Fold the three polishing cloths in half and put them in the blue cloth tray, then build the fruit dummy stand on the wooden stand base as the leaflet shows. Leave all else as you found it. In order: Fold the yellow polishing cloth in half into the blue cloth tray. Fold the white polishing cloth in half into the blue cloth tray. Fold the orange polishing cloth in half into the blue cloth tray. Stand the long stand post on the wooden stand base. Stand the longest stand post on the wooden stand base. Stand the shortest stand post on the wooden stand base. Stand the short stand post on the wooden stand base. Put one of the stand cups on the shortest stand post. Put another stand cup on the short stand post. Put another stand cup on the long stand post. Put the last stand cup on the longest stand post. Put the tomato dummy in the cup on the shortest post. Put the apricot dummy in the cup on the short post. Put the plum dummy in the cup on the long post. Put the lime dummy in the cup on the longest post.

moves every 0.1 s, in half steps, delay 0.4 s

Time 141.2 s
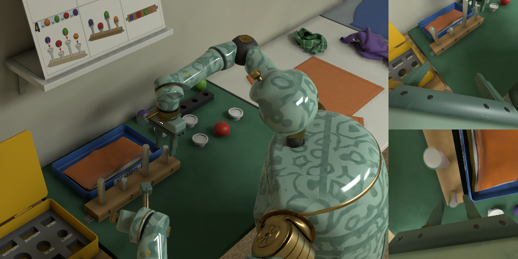C538 R494773577499600500425499566050e549711624 L481762492483567572597525499109e508754388

R500498500
hold
hold
hold
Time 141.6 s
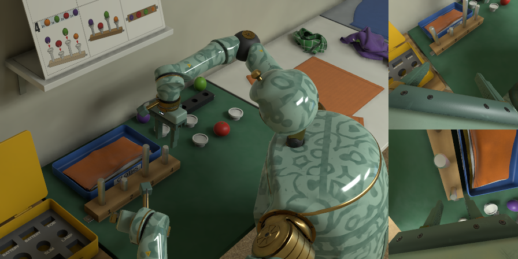C538 R494766577499600500425499566050e550707623 L481762492483567572597525499109e508754388

R515496516500500500504
R529492533500500500511
R538492546
R544498552499500499503
R548506557
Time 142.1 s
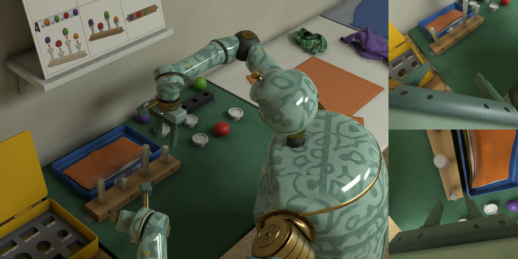C538 R494766577500600500425500566050e550707623 L481762492483567572597525499109e508754388

R550512560500500500503
R553518560
R553522560501500499503
R549526558
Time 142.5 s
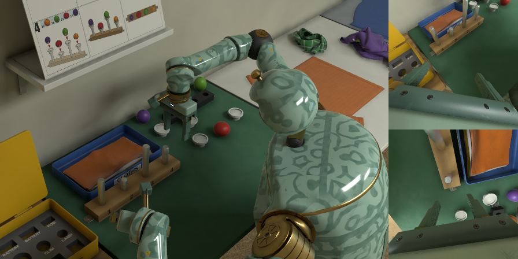C538 R503765587500600500425500566064e561708628 L481762492483567572597525499109e508754388

R545532554
R540538545
R532542536
R521542524
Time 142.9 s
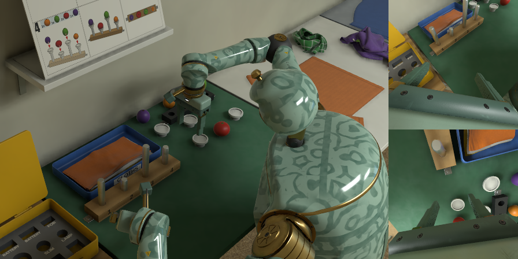C538 R513769600500600500425500566070e576713633 L481762492483567572597525499109e508754388

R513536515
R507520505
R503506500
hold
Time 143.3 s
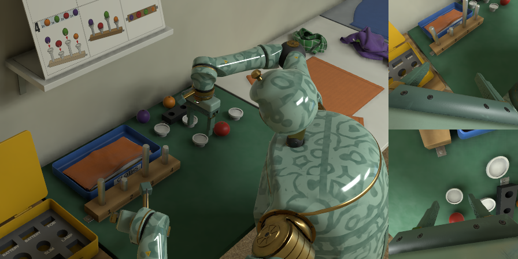C538 R521778609500600500425500566070e588719634 L481762492483567572597525499109e508754388

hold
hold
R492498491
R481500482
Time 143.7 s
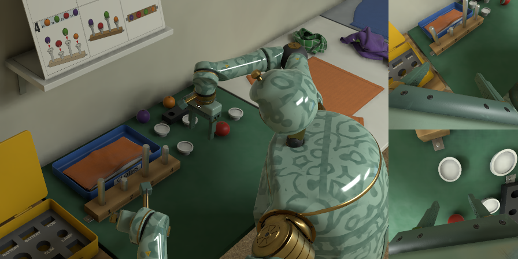C538 R522782611500600500425500566070e590721634 L481762492483567572597525499109e508754388

R469502471
R460502464
R457502461e439480495
R460506461
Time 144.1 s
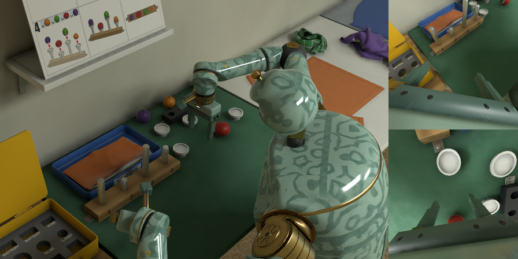C538 R521781610500600500425500566070e589720634 L481762492483567572597525499109e508754388

R472510474
R485512486
R496508496
hold
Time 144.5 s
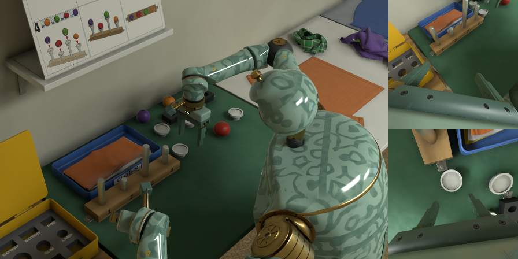C538 R512782602500600500425500566070e578717634 L481762492483567572597525499109e508754388

hold
hold
R496502496
R491504490
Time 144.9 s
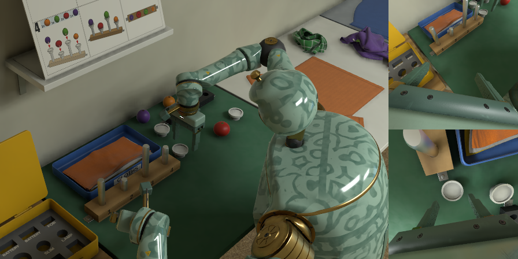C538 R509785599500600500425500566070e572717633 L481762492483567572597525499109e507754388

R487506485
R484508482500500500497
R488516489
R496524496
R501522499
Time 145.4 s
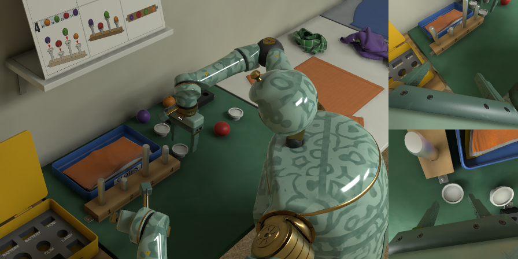C538 R508785598500600500425500566070e571717632 L481762492483567572597525499109e507754388

R500514500
hold
hold
hold
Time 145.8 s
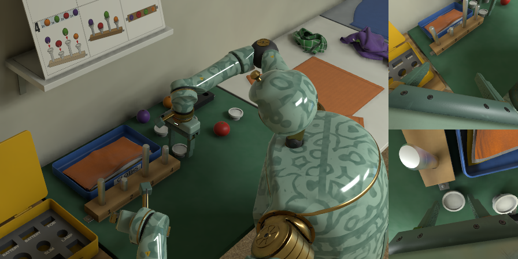C538 R506789596501600500425500566067e567717631 L481762492483567572597525499109e507754388

hold
R503498500500500500489
hold
hold
R500500500
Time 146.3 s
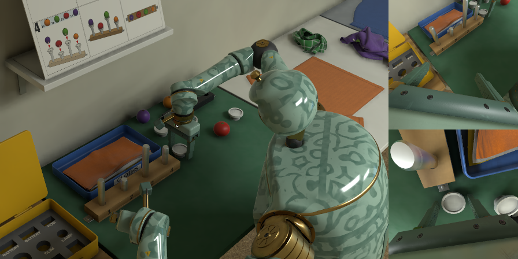C538 R506791596500600500425500566067e566718631 L481762492483567572597525499109e507754388

R500500500500500500460
R500500500500500500460
R501498499500500500490
R501498499500500500490
R500498500501500501490
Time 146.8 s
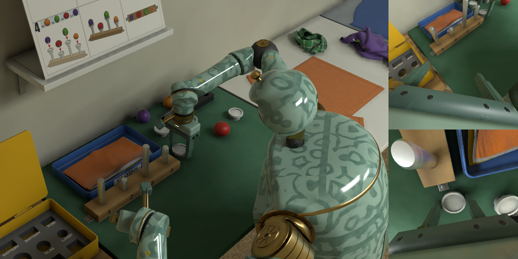C538 R506791596500600500425500566056e566718632 L481762492483567572597525499109e507754388

hold
hold
hold
R501500499
hold
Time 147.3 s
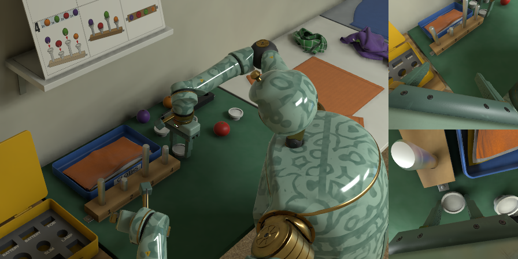C538 R506790596500600501425500566051e566718631 L481762492483567572597525499109e507754388

hold
R500492500
R500486500
R501478499
R503474497
R509466489
R517460480
R522454467
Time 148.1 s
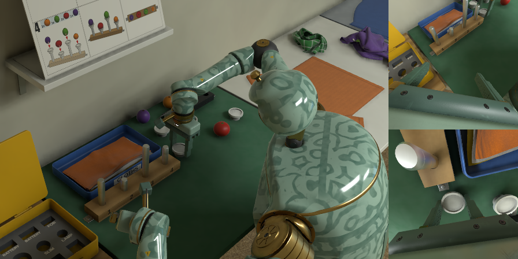C538 R506789596500600501425499566051e567718632 L481762492483567572597525499109e507754388

R522452456499500499500
R519452443
R515458433
R507464427
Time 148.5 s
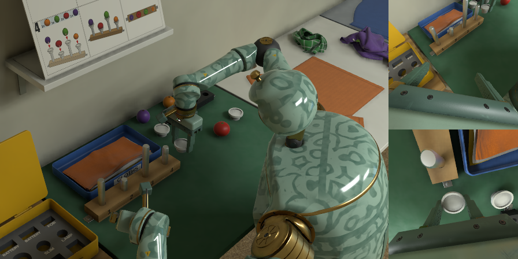C538 R508783594500600501425499566051e568716632 L481762492483567572597525499109e507754388

R499470426e449472479
R484478428
R472484429
R459490430
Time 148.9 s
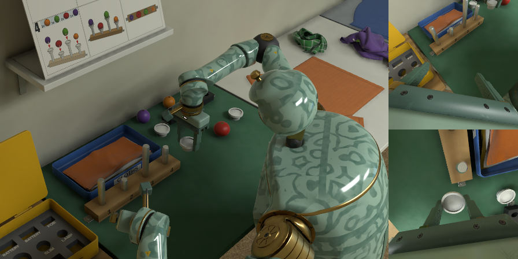C538 R512773582500600500425500566051e565712630 L481762492483567572597525499109e507754388

R449494433
R444496434
R444496434
R441498437
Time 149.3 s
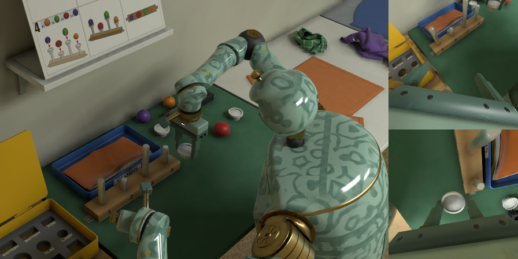C538 R509768567501600501425500566051e552707624 L481762492483567572597525499109e508754388

R438498442500500503500
R435498451
R431498462
R426500480
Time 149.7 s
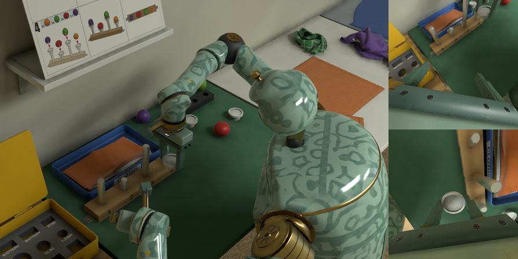C538 R498767552501600500425501566051e536705613 L481762492483567572597525499109e508754388

R425504497
R434508513
R443510524
R459514526
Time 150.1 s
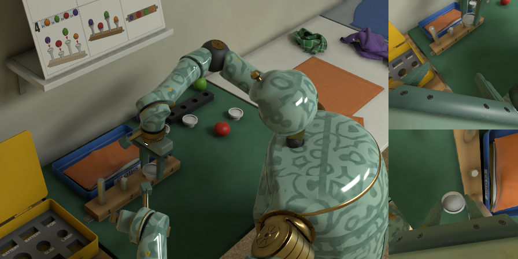C538 R484767541501600500425500566051e525705601 L481762492483567572597525499109e508754388

R473518521
R488512513
hold
hold
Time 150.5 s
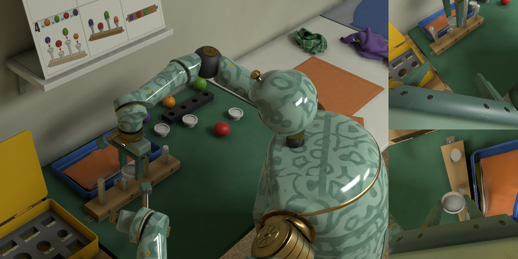C538 R470768542501600500425501566051e521707594 L481762492483567572597525499109e508754388

hold
hold
R500506500
R500512500
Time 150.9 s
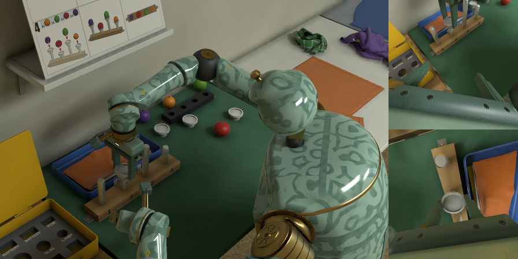C538 R467771545500600500425500566051e520708594 L481762492483567572597525499109e508754388

R503514500
R503512500
R503512500
R500512500
R500512500
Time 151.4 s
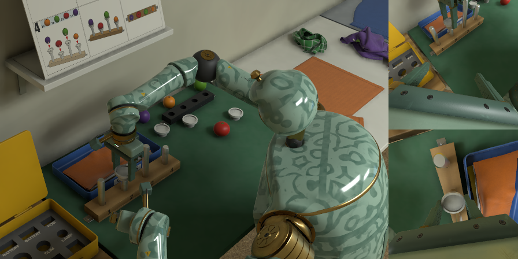C538 R466772545500600500425500566051e520709594 L481762492483567572597525499109e508754388

R501510499
R501510499
R503512500
R501512501
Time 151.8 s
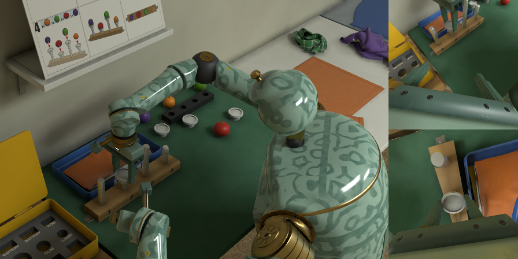C538 R466775545500600500425500566051e520711594 L481762492483567572597525499109e508754388

R501510501
hold
R500508500
hold
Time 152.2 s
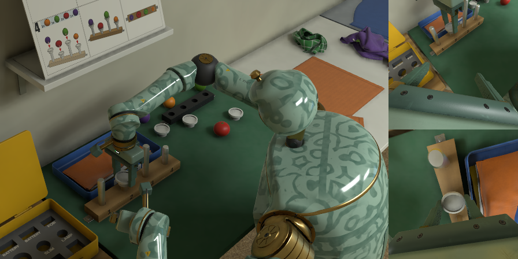C538 R467778545500600500425500566051e519712594 L481762492483567572597525499109e508754388

hold
R501512501
R501516501
R501520501
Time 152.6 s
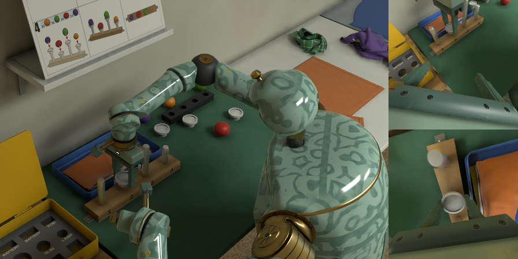C538 R467778545500600500425500566051e519713594 L481762492483567572597525499109e508754388

R501524501
hold
hold
R501522501
hold
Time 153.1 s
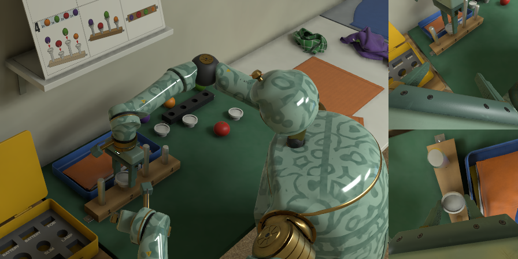C538 R467778545499600500425500566051e519713594 L481762491483567572597525499109e508754388

R501520501
R501510501
R501500501501500499513
R501498501
R503496500500500500515
R503492500
R500488500
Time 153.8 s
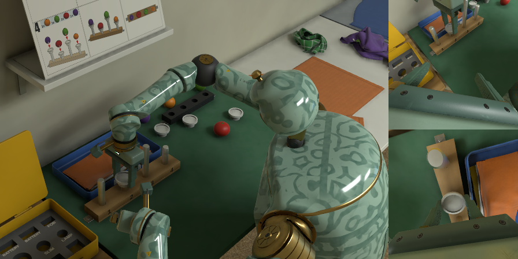C538 R467778545499600500425500566051e519713594 L481762492483567572597525499109e508754388

R500478500
R501466499
R501456499
R500456500
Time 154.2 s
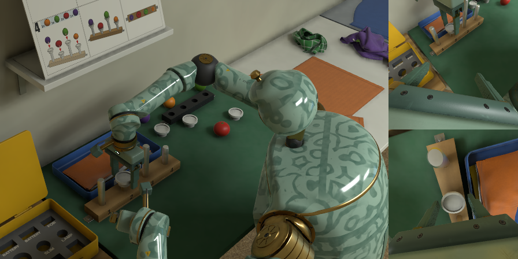C538 R467778545500600500425500566068e519712594 L481762492483567572597525499109e508754388

R500472500
hold
hold
R508478501
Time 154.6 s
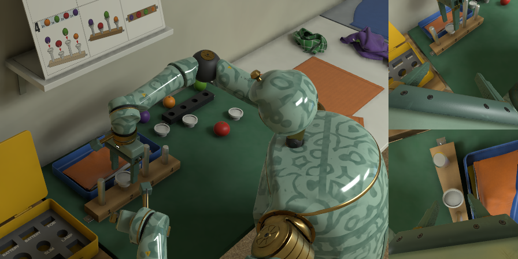C538 R467771545500600500425500566068e520709594 L481762492483567572597525499109e508754388

R518456503
R528446510
R536448519
R545456535
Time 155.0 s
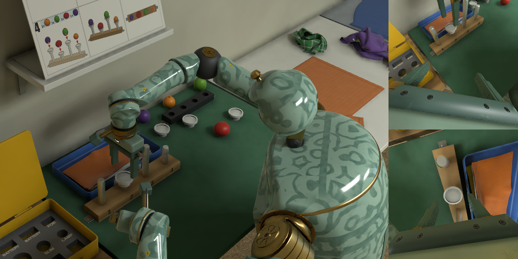C538 R467768545500600500425500566068e520707594 L481762492483567572597525499109e508754388

R551466548
R556478560
R557488567
R557496573
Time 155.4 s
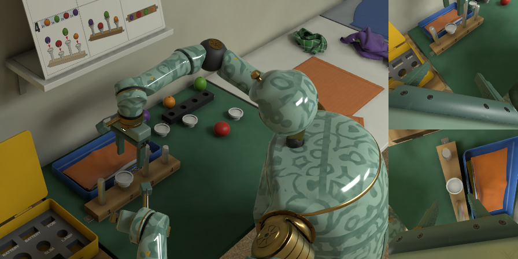C538 R472758547499600500425499566068e525701597 L481762492483567572597525499109e508754388

R556502576
R554508575
R549512577
R548516578
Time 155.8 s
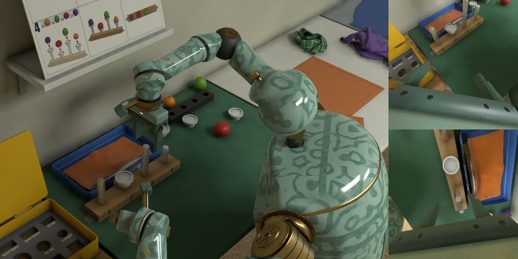C538 R483753559499600500425499566068e536698610 L481762492483567572597525499109e508754388

R546520579
R546522579
R543524579500500497497
R542524578
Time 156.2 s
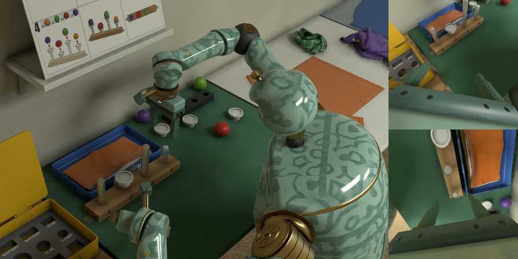C538 R494754575499600500425499566068e550700621 L481762492483567572597525499109e508754388

R541524579
R538526579
R532530578
R523534581
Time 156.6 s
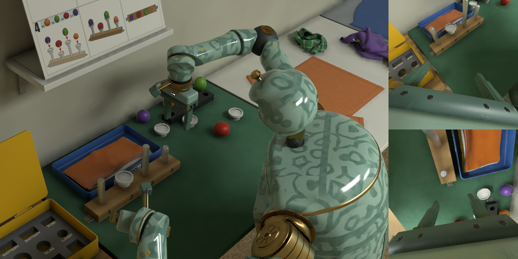C538 R503759592500600500425500566065e565705629 L481762492483567572597525499109e508754388

R516536582500500500497
R512540580
R510542577
R507544568
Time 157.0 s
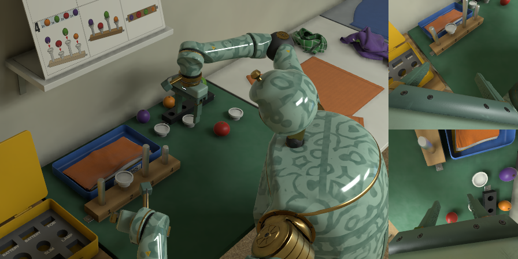C538 R510764609500600500425500566065e579712633 L481762492483567572597525499109e508754388

R505544557
R503542543
R502534530
R500520516e499496501
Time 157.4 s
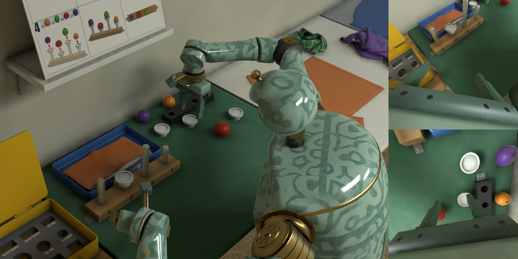C538 R513773626500600499425501566062e585717634 L481762492483567572597525499109e508754388

hold
R500498500501500501500
hold
hold
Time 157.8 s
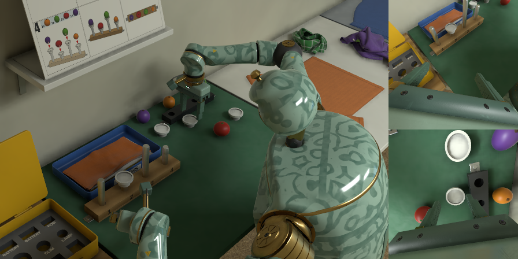C538 R514782636500600499425501566062e586719634 L481762492483567572597525499109e508754388

R499504499
R500510497500500500497
R501516499
R501522501
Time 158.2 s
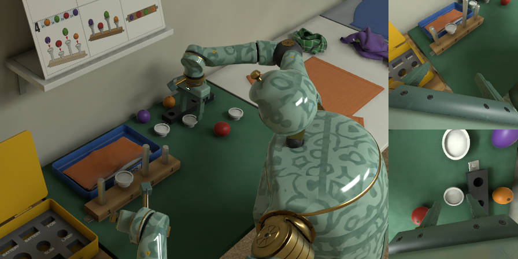C538 R514783637500600500425500566062e586718634 L481762492483567572597525499109e508754388

R501524501
R500524500
R501518499
R501510499
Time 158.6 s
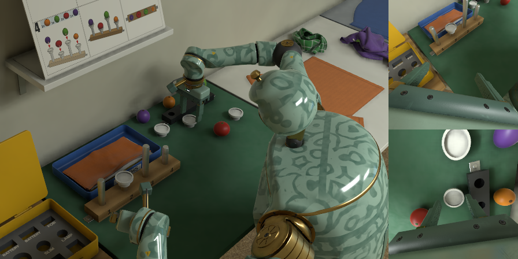C538 R513785636500600500425500566059e585719634 L481762492483567572597525499109e508754388

hold
hold
hold
R500500500500500500495
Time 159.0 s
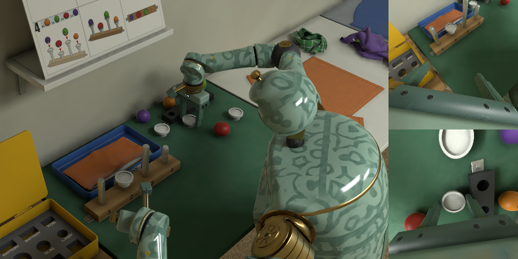C538 R513790637500600500425500566059e584720634 L481762492483567572597525499109e508754388

hold
hold
hold
R501498499500500500460
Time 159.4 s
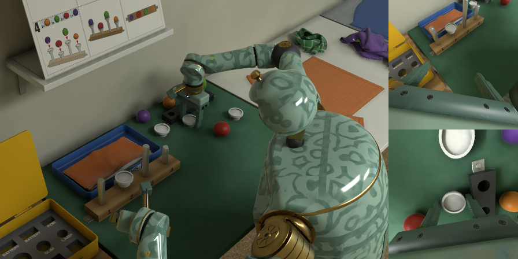C538 R513790637500600500425500566058e584720634 L481762492483567572597525499109e508754388

R501498499500500500460
R501498499500500500490
R500498500500500500490
R500500500500500500490
hold
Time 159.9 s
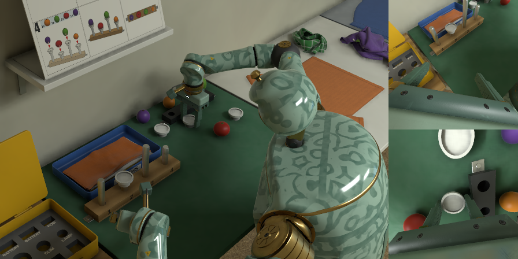C538 R513791637500600500425500566051e584720634 L481762492483567572597525499109e508754388

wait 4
R503492500
R501486501
R500478500
R500472497
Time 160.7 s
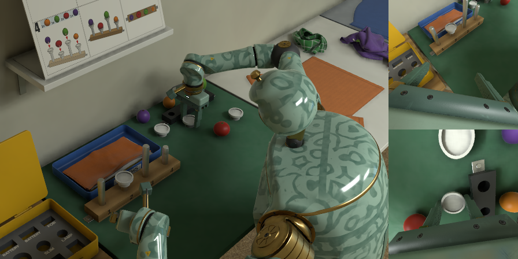C538 R513791637500600500425500566051e584720634 L481762492483567572597525499109e508754388

R499464487
R500458473
R498452459
R496450447
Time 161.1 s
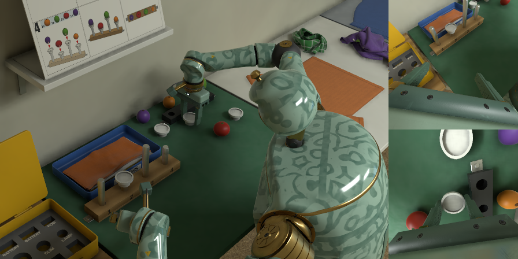C538 R513787637500600500425500566051e585719634 L481762492483567572597525499109e508754388

R491452439
R487454428500500500500
R486456421
R488460420e466474495
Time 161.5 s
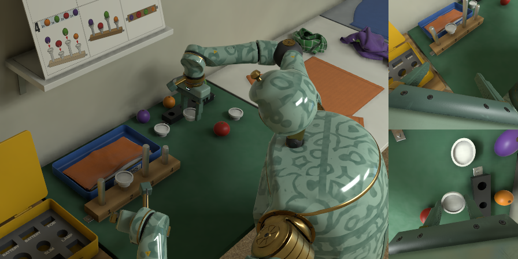C538 R513778630500600500425500566051e586718634 L481762492483567572597525499109e508754388

R485464420e462470491
R481466421e455470489
R475474421e444472485
R467482420
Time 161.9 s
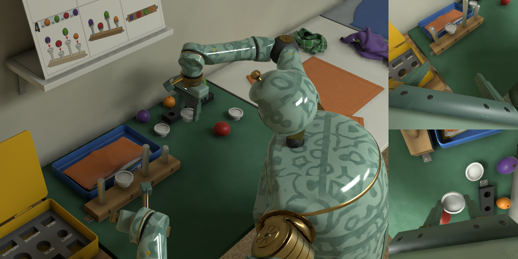C538 R511769615500600501425500566051e582715634 L481762492483567572597525499109e508754388

R461488420
R461492423
R460498431
R464504441
